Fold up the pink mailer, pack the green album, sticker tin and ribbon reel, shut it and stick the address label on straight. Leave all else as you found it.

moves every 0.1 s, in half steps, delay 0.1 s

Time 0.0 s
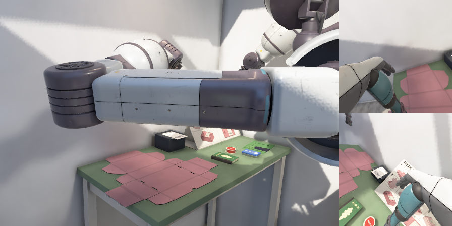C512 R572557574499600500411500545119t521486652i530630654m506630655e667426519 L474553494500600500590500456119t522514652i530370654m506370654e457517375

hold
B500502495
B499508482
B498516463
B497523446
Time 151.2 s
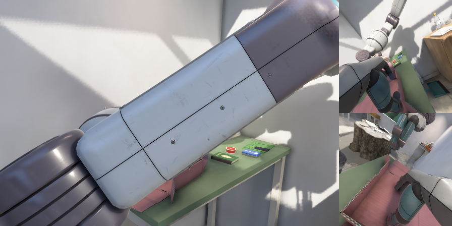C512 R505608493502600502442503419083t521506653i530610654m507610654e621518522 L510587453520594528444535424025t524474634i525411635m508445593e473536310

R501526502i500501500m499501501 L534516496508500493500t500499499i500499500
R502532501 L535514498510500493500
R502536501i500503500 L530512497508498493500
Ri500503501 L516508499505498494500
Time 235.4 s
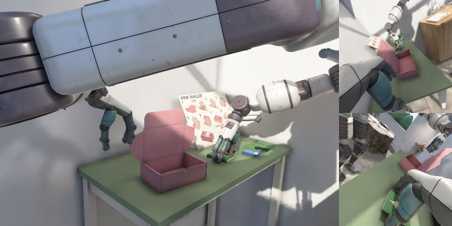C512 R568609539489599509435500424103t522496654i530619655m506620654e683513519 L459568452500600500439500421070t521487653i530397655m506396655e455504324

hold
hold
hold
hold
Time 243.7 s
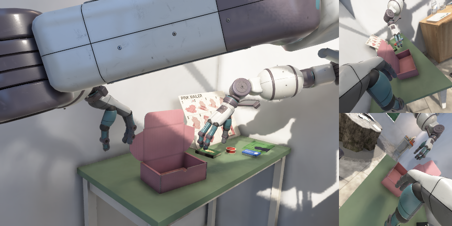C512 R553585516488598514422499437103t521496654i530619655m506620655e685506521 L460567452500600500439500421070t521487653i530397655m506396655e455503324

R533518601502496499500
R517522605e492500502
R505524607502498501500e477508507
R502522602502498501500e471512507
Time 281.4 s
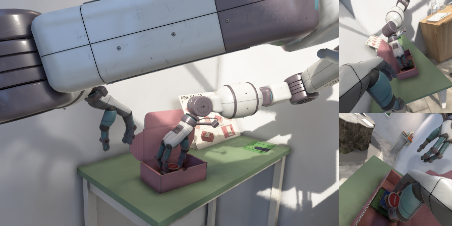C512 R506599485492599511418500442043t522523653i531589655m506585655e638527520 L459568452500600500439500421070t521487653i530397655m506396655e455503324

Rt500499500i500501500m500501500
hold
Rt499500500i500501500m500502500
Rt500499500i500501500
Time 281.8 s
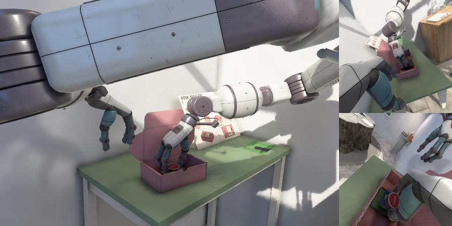C512 R506599485492599511418500442047t522521653i531591655m506586655e638527520 L459568452500600500439500421070t521487653i530397655m506396655e455503324

Rt500496500i500505500m500506500
Rt500493500i500508500m500511500
Rt500491500i499510500m500513500
Ri499508499m500511499
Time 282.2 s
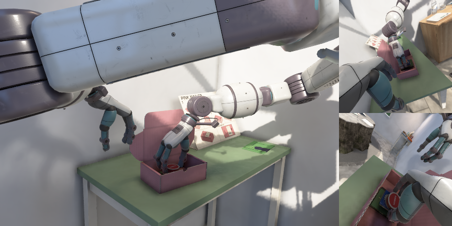C512 R506599485492599511418500442060t522516653i531597655m505595655e638527520 L459568452500600500439500421070t521487653i530397655m506396655e455503324

Rt500497500
Rt500501500
Rt500501500
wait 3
R500496500
R500488500
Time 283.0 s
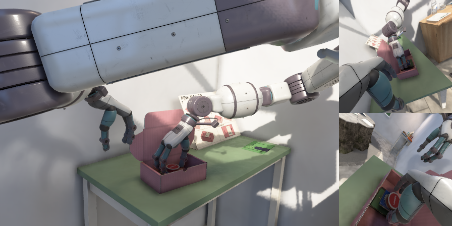C512 R506599485492599511418500442071t521512653i530604654m505604654e638527520 L459568452500600500439500421070t521487653i530397655m506396655e455503324

R506468500
R520444502
R540438513e542460521 L504498507502508501500
R561454529 L510494520507520502500
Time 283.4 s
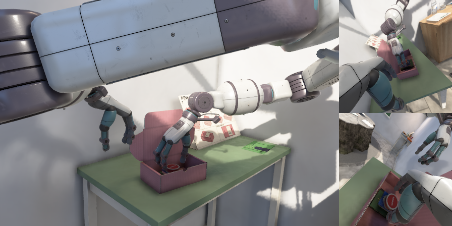C512 R508593485492599511418500442071t521512653i530604654m505604654e640524521 L459568452500600500439500421070t521487653i530397655m506396655e455503324

R579474545 L516492531509532503500
R581484553 L517490537509536503500
R571472549500492500500 L515490537509536503500
R558452541501478504500 L515490535509534503500
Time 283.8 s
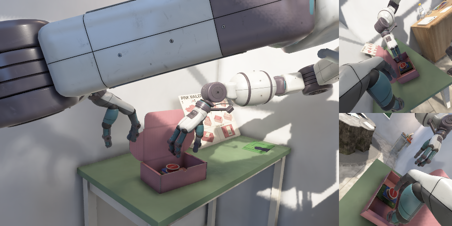C512 R522586492492599512418500442071t521512653i530604654m505604654e655517524 L462566458499600506425503434070t521487653i530397655m506396655e455505330

R547432536502468506500 L512492534509534503500
R542428533502464506500 L514490533509536503500
R532432536502464506500 L515492535509536503500e499500552
R519440540501464504500 L515490537510536505500
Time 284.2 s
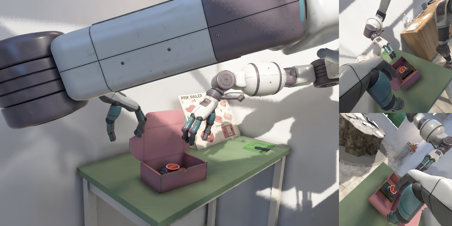C512 R532574500485598511431498428071t521512653i530604654m505604654e666508526 L465564465499599513411505455070t521487653i530397655m506396655e455508340

R496448549501464504500 L513492536510534505500
R470456553502464506500e453488510 L513492536509534503500
R451472551502466506500e430496511 L515500537507534504500
R438488544503468503500 L519508540507536504500
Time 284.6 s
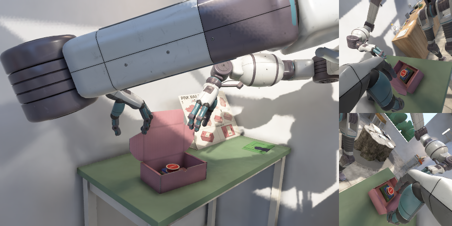C512 R533563509478597508451497413071t521512653i530604654m505604654e665505527 L468563472500598521402505479070t521487653i530397655m506396655e456508351

R444516530502476501500 L524528537507530504500
R455536510502488501500 L524540530505518503500
R469548493 L523548522
R478552484 L524552518
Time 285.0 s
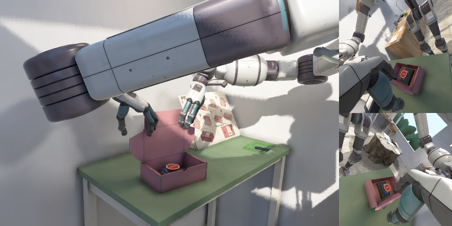C512 R522565515475597505467496406071t521512653i530604654m505604654e651508528 L472567480503597525400503499070t521487653i530397655m506396655e458511361

R483540486 L520542511
R491522492 L510522505e503504503
R498506499
hold
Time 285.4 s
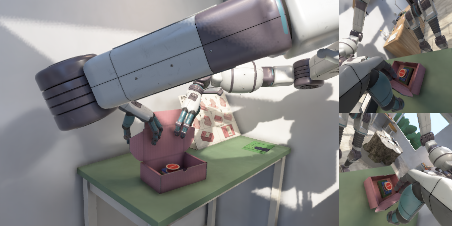C512 R518573513475597506466497406071t521512653i530604654m505604654e647512527 L476575482503597525400503499070t521487653i530397655m506396655e460515364

R502502499500498500500
hold
hold
hold
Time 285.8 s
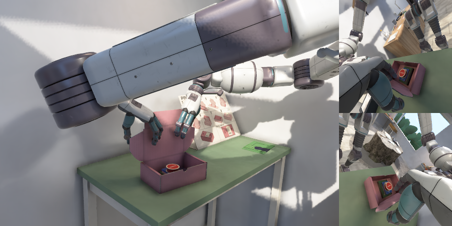C512 R518573513475597506467497406071t521512653i530604654m505604654e647512526 L476575482503597525400503499070t521487653i530397655m506396655e460514364

hold
hold
L500498500
hold
hold
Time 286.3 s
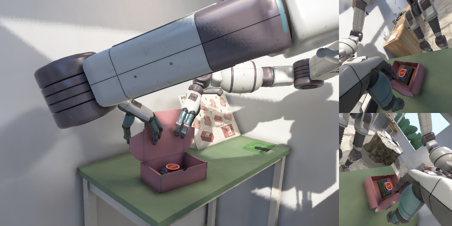C512 R518573513475597506467497406071t521512653i530604654m505604654e647512526 L476575482503597525400503499070t521487653i530397655m506396655e460514364

hold
R503500497499510504500t500502500i500498500m500499500 L503500497506492498500t500498500i500501500m500502500
R506500492501520510500t500505500i500494500m500495500e540496500 L509498495510482497500t500495500i500505500m500505500
R507500489502526512500t500509500i500491500m500492500 L512498490511476497500t500491500i500508500m500508500
R509496489500526513500t500510500i500490500m500490500 L512496490511474497500t500489500i500510500m500510500
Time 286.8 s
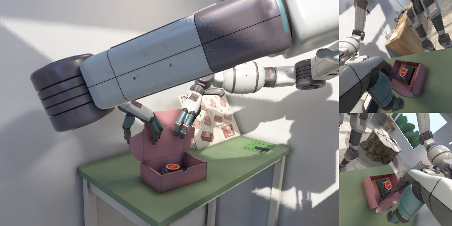C512 R519573512473596508461496408067t522514653i530601654m505602654e650512526 L477575482502596528400504494067t521486653i530398655m506399655e460515360

R512498490497524511500t500511500i500489500m500489500 L509498487509474495500t500495500i500511500m500511500
R513500494495526510500t500497500i500489500m500488500 L506502486508474493500t500504500i500511500m500511500
R512500492493530511500i500489500m500487500 L504500486508470491500i500511500m499512500
R512500490493534511500i500496500m500487499 L506500486509466489500i500506500m499507499
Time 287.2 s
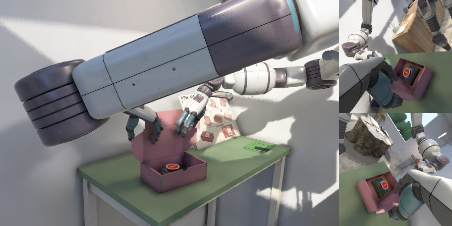C512 R520572510468594512446492416047t520522653i530587654m506592655e660512526 L479574480499594534403507476048t520479653i530412655m506410655e459517349

R509500489493532511500t502498500i500496500m500494499 L507498488509470489500i500506500m500507499e501506443
R505500490495526510500t502502500i500500501 L507498489508474491500t502491499i500505498m500503498
R504500493496522507500t503517498i500492498m500495498 L506498494506478492500t503476497i500513496m500507498
R502500493496522507500t504531494i500484494m500491496 L507502496506478492500t504463492i499519493m500510496
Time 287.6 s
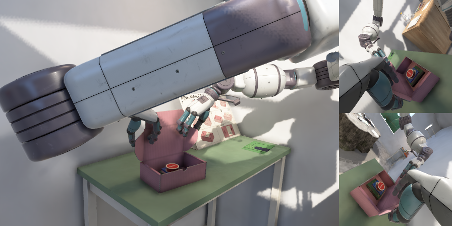C512 R522572508465592515431485430045t519516653i530581655m506583655e668512524 L480574478498592538411515458043t520482653i530421654m506417655e459519339

R501500491494522508500t505540490i500478491m500488495 L508500498506478494500t504465490i499518493m500511496
R501500491496522507500t504530492i500486495 L509498495506478494500t504472490i500516494m500513496
R500498487496522507500t503522493i499488497m500490498 L511496497506480494500t502483495i500510498m500509499
R498498488496522507500t502516495m500492500 L511500497506478492500t501488497
